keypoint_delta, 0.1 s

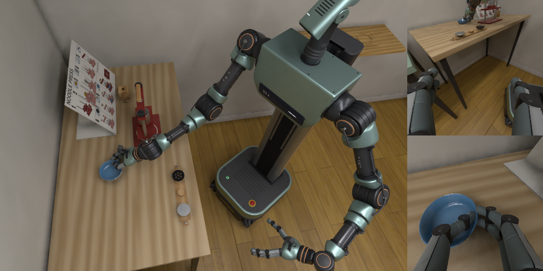R -354 1125 566, -80 60 5, 7 1 100, 0, tips 0 -6 145, 12 9 147, -12 7 146. L 296 1118 240, -78 41 47, 55 11 82, 126, tips 0 75 145, 12 -74 147, -12 -74 147. Base. Camera 1152, 4 84 54, 100 -5 0

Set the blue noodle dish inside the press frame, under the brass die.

R506483505503502486502505486t500524485i500479489m500481490 L500500500500500500500500500 B500500500
